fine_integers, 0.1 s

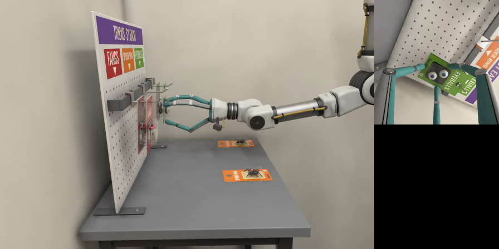R 578 -507 987, 94 -34 7, -7 3 100, 75, tips 0 -43 199, 38 22 199, -38 22 199. Base. Camera 808 487 1192, -28 -93 -25, -95 30 -5
57818,-50693,98728,12908,9047,9718,7456,0,-4342,19935,3797,2222,19947,-3760,2212,19938,0,0,0

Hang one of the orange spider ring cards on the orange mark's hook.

56023,-50182,98058,13159,9266,9439,7497,0,-4324,19938,3836,2231,19950,-3786,2270,19944,2,16,0
